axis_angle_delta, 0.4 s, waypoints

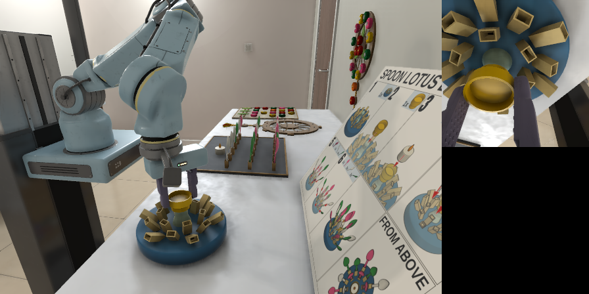R 479 -318 83, 0 0 -100, -70 -71 0, 44. Camera 663 -674 315, -21 92 -33, 98 21 -4

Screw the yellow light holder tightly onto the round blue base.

position: -0.7 1.1 -0.2; rotation: 0.00 0.00 -1.00 34.0; gripper: 3.7
